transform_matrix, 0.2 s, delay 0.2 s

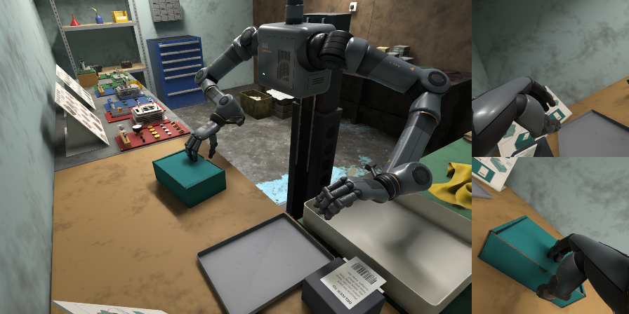R 475 4 86, 26 3 -97, 95 15 26, 59, tips 17 9 124, 27 84 125, 6 86 124, -16 85 121. L 380 529 159, 71 -26 -65, -68 1 -74, 27, tips 17 -26 124, 25 -69 124, 6 -69 124, -15 -69 121. Base. Camera 797 857 597, -42 -76 -50, -86 50 -5
right matrix: -0.151 0.954 0.259 0.475 0.989 0.147 0.034 0.004 -0.005 0.261 -0.965 0.086; gripper: 0.059; thumb: 0.017 0.009 0.124; index: 0.027 0.084 0.125; middle: 0.006 0.086 0.124; ring: -0.016 0.085 0.121
left matrix: -0.198 -0.677 0.709 0.380 -0.965 0.006 -0.264 0.529 0.174 -0.736 -0.654 0.159; gripper: 0.027; thumb: 0.017 -0.026 0.124; index: 0.025 -0.069 0.124; middle: 0.006 -0.069 0.124; ring: -0.015 -0.069 0.121
base: 0.000 0.000 0.000

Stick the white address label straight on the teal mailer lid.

right matrix: -0.151 0.957 0.248 0.474 0.989 0.147 0.033 0.003 -0.005 0.250 -0.968 0.083; gripper: 0.057; thumb: 0.016 0.009 0.124; middle: 0.006 0.080 0.125
left matrix: -0.066 -0.713 0.698 0.345 -0.996 0.005 -0.088 0.621 0.059 -0.701 -0.710 0.160; gripper: 0.025; thumb: 0.017 -0.026 0.123; index: 0.026 -0.067 0.124; middle: 0.006 -0.068 0.124
